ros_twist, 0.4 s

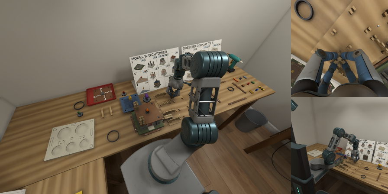R 431 -333 56, 0 0 -100, 15 99 0, 20, tips 0 -19 157, 20 0 157, 0 20 157, -20 0 157. Base. Camera 9 127 706, 57 -30 -76, -46 -89 0

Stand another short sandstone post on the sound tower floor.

twist: {linear: {x: -0.014, y: 0.086, z: 0.095}, angular: {x: -0.01, y: 0.00, z: 0.01}}
gripper: {position: 0.005}
thumb: {thumb_x: 0.000, thumb_y: 0.000, thumb_z: 0.000}
index: {index_x: 0.000, index_y: 0.000, index_z: 0.000}
middle: {middle_x: 0.000, middle_y: 0.000, middle_z: 0.000}
ring: {ring_x: 0.000, ring_y: 0.000, ring_z: 0.000}
cmd_vel: {linear: {x: 0.000, y: 0.000}, angular: {z: 0.000}}
